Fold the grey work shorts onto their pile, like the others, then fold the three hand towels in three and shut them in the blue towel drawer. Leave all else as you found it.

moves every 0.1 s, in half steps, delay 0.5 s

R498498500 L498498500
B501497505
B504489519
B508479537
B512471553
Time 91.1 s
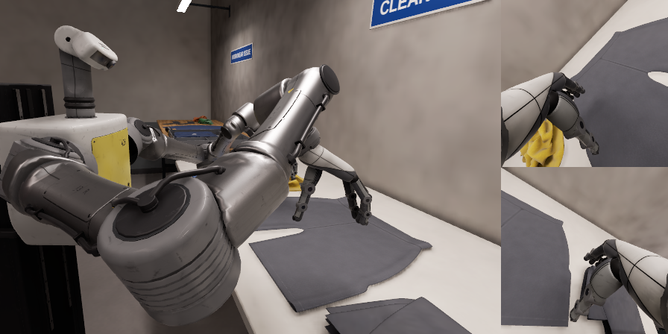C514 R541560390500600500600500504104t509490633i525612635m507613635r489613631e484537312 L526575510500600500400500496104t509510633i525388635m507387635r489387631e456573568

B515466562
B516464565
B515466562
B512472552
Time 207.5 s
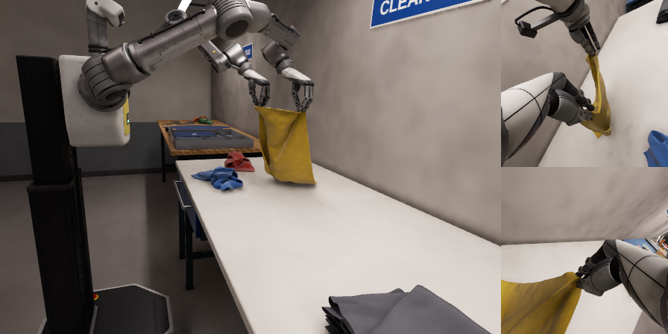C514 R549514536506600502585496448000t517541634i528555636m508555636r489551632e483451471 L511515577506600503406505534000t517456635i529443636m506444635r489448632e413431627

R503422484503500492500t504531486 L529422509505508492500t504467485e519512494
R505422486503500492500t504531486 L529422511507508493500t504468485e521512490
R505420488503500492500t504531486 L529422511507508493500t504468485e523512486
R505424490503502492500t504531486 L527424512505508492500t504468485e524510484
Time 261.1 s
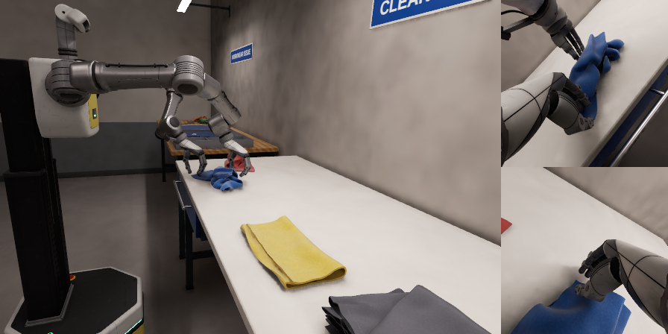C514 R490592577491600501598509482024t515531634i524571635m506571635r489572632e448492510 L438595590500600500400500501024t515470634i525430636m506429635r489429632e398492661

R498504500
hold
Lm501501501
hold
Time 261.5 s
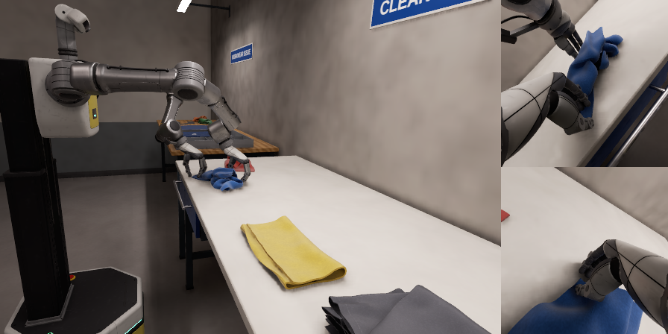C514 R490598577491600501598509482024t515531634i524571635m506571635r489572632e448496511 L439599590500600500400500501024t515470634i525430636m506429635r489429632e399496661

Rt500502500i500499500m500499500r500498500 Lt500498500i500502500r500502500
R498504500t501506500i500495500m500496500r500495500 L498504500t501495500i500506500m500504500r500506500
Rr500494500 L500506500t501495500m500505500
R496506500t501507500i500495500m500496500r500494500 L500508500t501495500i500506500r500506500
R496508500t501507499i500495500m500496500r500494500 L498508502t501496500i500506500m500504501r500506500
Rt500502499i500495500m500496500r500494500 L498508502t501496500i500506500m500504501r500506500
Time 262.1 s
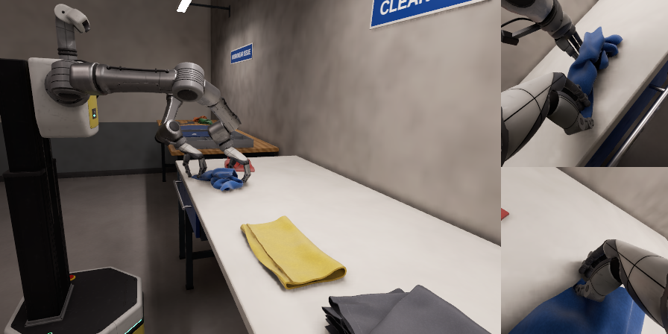C514 R490599577491600502598509482024t515530634i524571635m506571635r489572632e448497511 L438599590500600500400500501024t515470634i525430636m507430635r489429632e399496661

Ri500495500m500496500r500494500 Lt501496500i500507500m500504501r500506500
R498508500i500495500m500496500r500494500 Lt501495500i500507499m500504500r500506500
Ri500495500m500496500r500494500 Lt501495500i500508499m500504501r500506500
R496506500t500501500i500494500m500495500r500494499 L498508502t501494500i500507498m500504501r500506499
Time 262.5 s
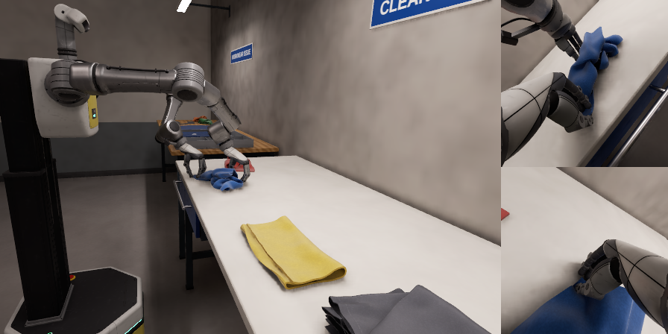C514 R490599577491600502598509482017t516533635i524566635m506567635r489565632e448497511 L439599590501600500400501501013t516464634i525436636m507434635r489435632e399497660

Ri500494499m500495500 Lt500498499i499503499m500504500
Ri500494499m500495500 Lt502485495i497509497m499503499
Rm500494500r500498500 Lt503473490i496515494m499505497r500501500
Rm500493499 Lt505465484i495520491m499508496
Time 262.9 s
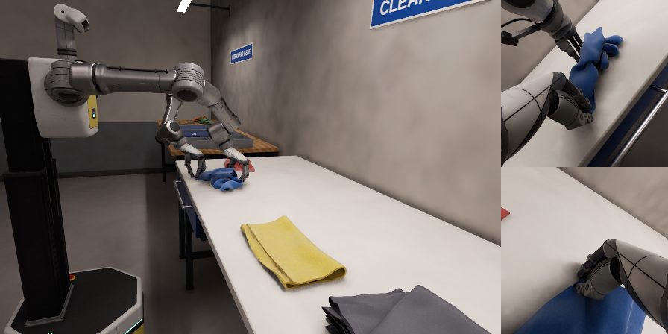C514 R489599577491600502598509482011t516533634i525559636m506562635r489558632e448497512 L439599590501600500400501501004t517461635i525442636m507440635r489443632e399497660

R494508499t501509498i499498499m500496498 L496508502t504465485
Rt502521494i498493497m499493496 Lt504466485e502502498
Rt504531489i497488494m499490494 Lt504466485
Rt504532488i497490495m499489494 Lt504466485
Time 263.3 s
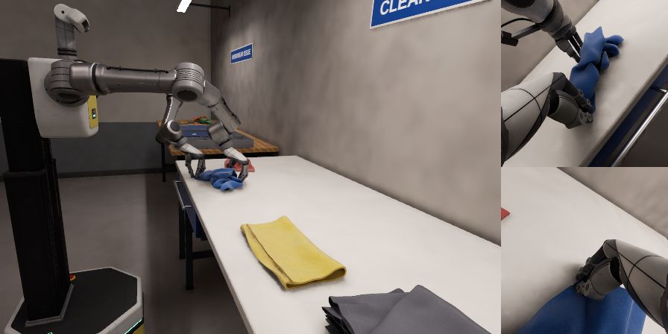C514 R489599577491600502598509482006t516533634i525553635m506558636r489553631e448497512 L439599590501600500400501501002t516461635i526444636m507443635r489448631e399497660

Rt503530488i497490495 Lt504466485
Rt503530487 Lt504466485
Rt503530487m499488494 Lt504466485
R498504498t503529487i496490495 Lt504466485
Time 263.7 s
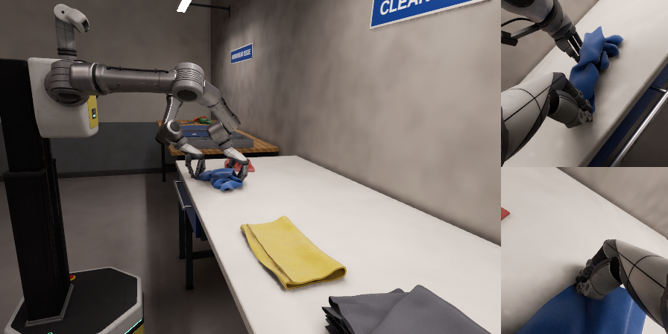C514 R489599577491600502598509482000t516535634i523546633m507556637r489552632e448497512 L439599590501600500400501501000t517460635i524445636m506443634r489449631e399497660

R498500498t503529488 L498502502t504466485
R498492498t503529488 L498494504t504466485
R500478498500502498500t503529488 L498480504500502500500t504466485
R500462496500504498500t503529488i497488494 L499464506t504466485e495464508
R503450494498504498500t503528488 L499450508500504500500t504466484
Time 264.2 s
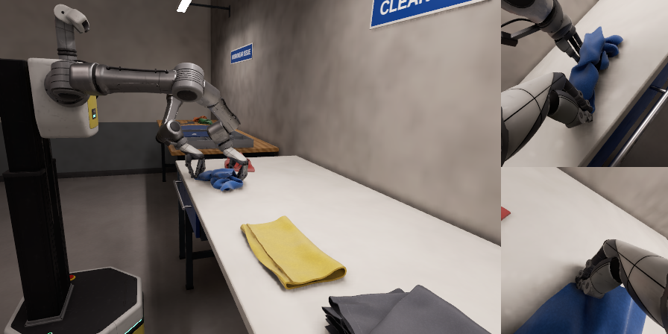C514 R489599577491600502598509482000t517539634i525546633m506556636r489553632e448497512 L439599590501600500400501501000t517460635i524445636m506443634r489449631e399496660

R501444494498504498500t503528487 L501444508500504500500t504466484
R503444492498506496500t503528487 L505444510500506500500t504466484
R505446492500510496500t503528487 L507446513500508500500t504466484e482448516
R505448490498510498500t503528487e496470500 L511446515500510500500t504466484e480446516
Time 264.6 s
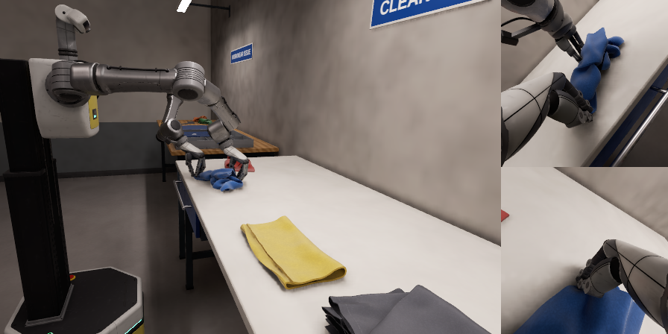C514 R490597577492600502598509481000t517540634i524548634m505554636r489552632e448496511 L440597590500600500400500502000t517460635i524445636m506443635r489449631e398495661

R505448488498510498500t503528488 L511448517500510500500t504466484e481450512
R505446488498510498500t503528488 L513446517500512500500t504466484
R505450486498510498500t503528488 L514448519500512502500t504466484
R505448484498510496500t503528487 L520448520500510500500t504466484
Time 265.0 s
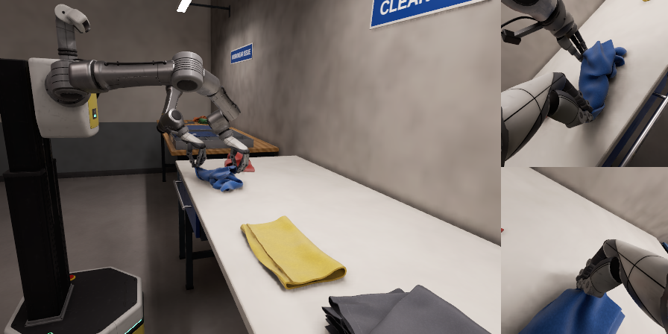C514 R491586575494600501597506477000t517541634i523549634m505554636r489552632e448489509 L441586592501600500400501506000t517460635i524445636m506443635r489449631e396485663

R506450482498512496500t503528487 L522450522500510500500t504466484
R508452481498512498500t503528487 L522452524500510500500t504466484
R508454481498510498500t503528487 L522454524500510500500t504466484e480456502
R506456482498510498500t503528488 L522458524500508500500t504466484
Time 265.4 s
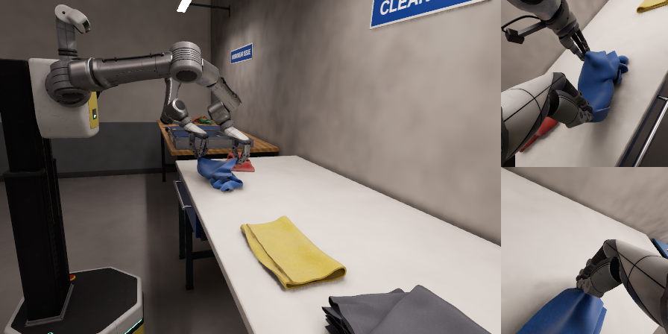C514 R492575573496600501595504470000t517541634i523549634m505554636r489552632e447482507 L443575596500600500401500514000t517460635i524445636m506443635r489449631e392474666

R503462484498508498500t503528488 L522464522500508500500t504466484
R503474488498506498500t503528488 L515474515500506500500t504466484
R503484492t503528487 L509482511t504466484
R500492496t503528487 Lt504466484
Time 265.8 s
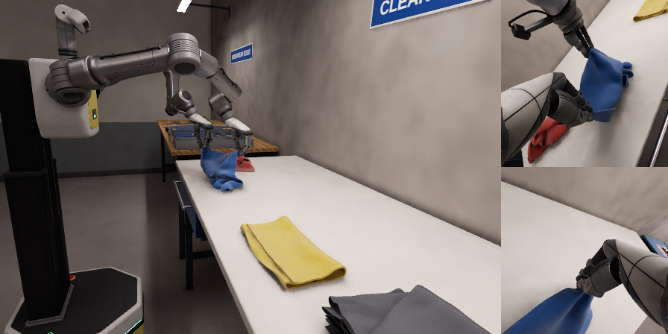C514 R494565569498600501593502462000t517541634i523549634m505554636r489552632e445476504 L448565601500600500402500521000t517460635i524445636m506443635r489449631e387464669

R498496498t503528487 Lt504466484
Rt503528487 Lt504466484
Rt503528488 Lt504466484
Rt503528488 Lt504466484
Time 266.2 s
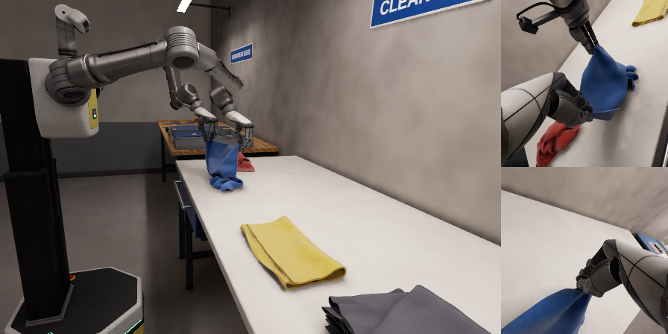C514 R496559566500600500590500457000t517541634i523549634m505554636r489552632e444472502 L452559604500600500404500526000t517460635i524445636m506443635r489449631e383457669

Rt503528487 L498498500500502500500t504466484
R498494500t503528487 L500494500t504466484
R498488498500502500500t503528487 L502488502t504466484
R502472498502502498500t503528487 L503474506500502498500t504466484
R504456496502504498500t503528487 L507458511502506496500t504466484
R506442497500504496500t503528488 L513442515502508496500t504466484
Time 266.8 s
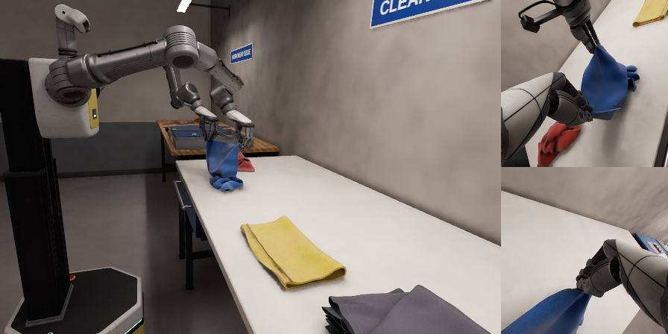C514 R496558566500600500590500457000t517541634i523549634m505554636r489552632e444471502 L453558605500600500403500526000t517459635i524445636m506443635r489449631e383456669

R508432497500504496500t503528488 L517430516502508496500t504466484e476440474
R510426495502504496500t503528487 L518426518502508496500t504466484e473434467
R510424495502506496500t503528487 L520424518502510496500t504466485e475442470
R510426495500506496500t503528488 L523424516502510496500t504466485e476450474
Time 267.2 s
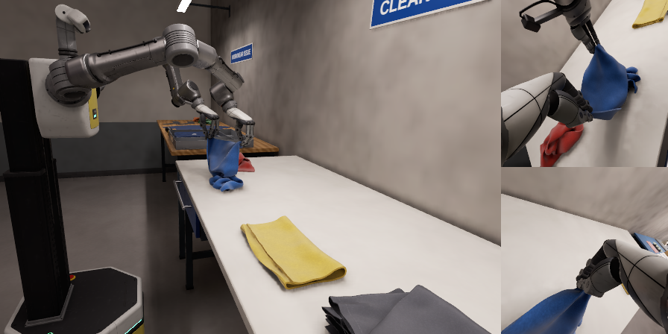C514 R497554565501600500590500456000t517541634i523549634m505554636r489552632e444470501 L454555606501600500404501528000t517459635i524445636m506443635r489449631e382454669

R510426499500504496500t503528488 L523426516502510496500t504466484e479454468
R508426497500506496500t503528488 L520428518502508496500t504466485e480450456
R508426497502506496500t503528488 L523426516502508496500t504466485e481448446
R508426497503506494500t503528488 L525424514503508494500t504466485e485466465
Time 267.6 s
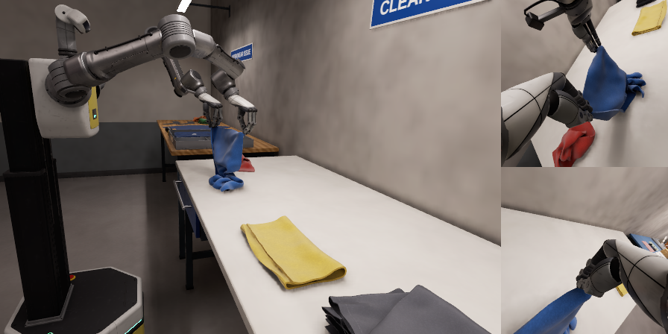C514 R499541565503600502588498453000t517541634i523549634m505554636r489552632e441464499 L458541609503600501406503534000t517459635i524445636m506443635r489449631e376443665

R508426497501504494500t503528488 L523426512503510494500t504466485e493498507
R508426499500504496500t503528488 L523430512504510496500t504466484e499524538
R508428501502504496500t503528488 L523430514504508496500t504466484e504530541
R508430501503504494500t503528488 L525430514502508496500t504466484e505526531
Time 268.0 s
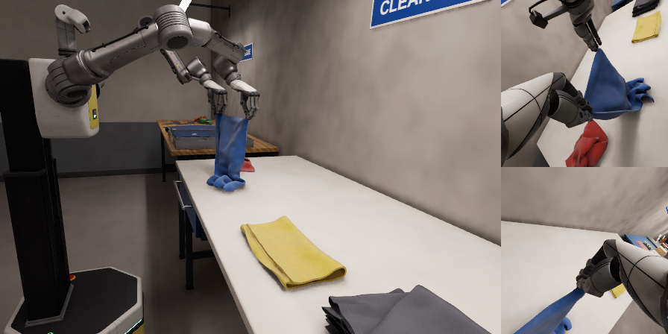C514 R502525564506600502586496450000t517541634i523549634m505554636r489552632e439458499 L463526613506600502409505540000t517459635i524445636m506443635r489449631e370432660

R506428497503504492500t503528487 L525426510505506494500t504466485e508518519
R504426496503502492500t503528487 L525428508505506492500t504466485e511516509
R504426496503502492500t503528487 L527428508505506492500t504466485e514516503
R506428497503502490500t503528487 L527428510503506492500t504466484e516516499
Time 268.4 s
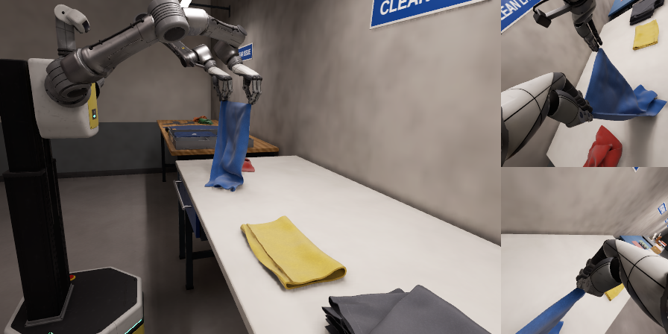C514 R504510563509600504585494447000t517541634i523549634m505554636r489552632e436452499 L469510616510599503412507547000t517459635i524445636m506443635r489449631e367429659

R506430499503504492500t503528487 L529430511503506492500t504466484e518514496
R506430499503504492500t503528487 L529430511505506492500t504466485e523512490
R504428498503502492500t503528487 L529430511505506492500t504466485e525512486
R504432498501502492500t503528487 L527432510503504492500t504466485e526512484
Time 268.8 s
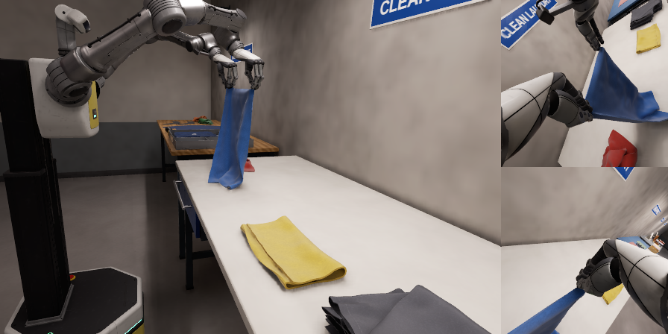C514 R506495563514599506583491445000t517541634i523549634m505554636r489552632e433447499 L475495618514599505415509551000t517459635i524445636m506443635r489449631e367432664

R502440498501502492500t503528487 L525438510503504492500t504466485e526512480
R500452500503502494500t503528487 L519452508503504494500t504466484
R500468498502502496500t503528487 L512468505503502494500t504466485i496520491
R500482500t503528488 L506484503t504466485
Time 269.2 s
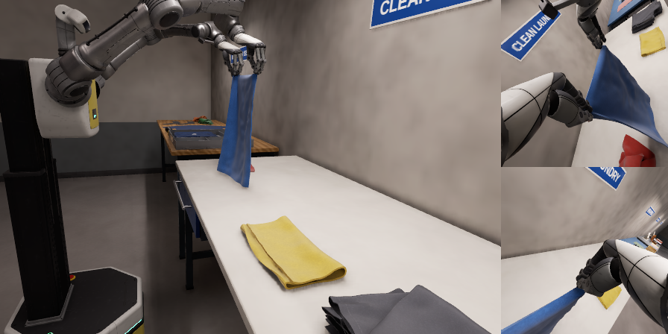C514 R509481563519598507581488443000t517541634i523549634m505554636r489552632e430442500 L482481621519598507418512556000t517459635i524445636m506443635r489449631e369434663

R498492500t503528488 L500492502t504466485
Rt503528487 Lt504466484
Rt503528487 Lt504465484m499510495
Rt503528487 Lt504465484
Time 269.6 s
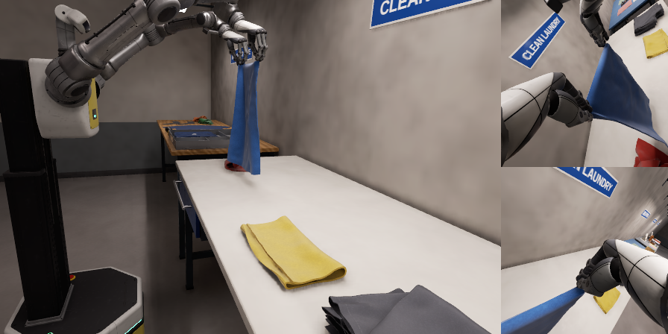C514 R510469563524597509580486441000t517541634i523549634m505554636r489552632e428438502 L488469623524597508420515558000t517459635i524445636m506443635r489449631e373435660

Rt503528487 L496498500500502500500t504465484
Rt503528487 Lt504465484
R496498500t503528487 Lt504465484
Rt503528487 Lt504465484
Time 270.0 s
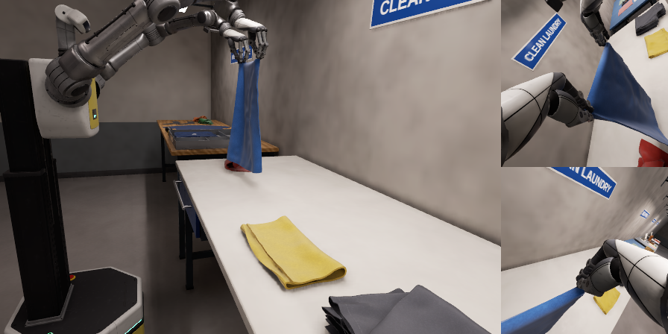C514 R510468563524597509580485441000t517541634i523549634m505554636r489552632e427438502 L489468623525597508420515558000t517459635i526446636m506442635r489449631e373435659

Rt503528487 Lt504465484
Rt503528487 Lt504465484
Rt503528487 Lt504465484
Rt503528487 Lt504465484
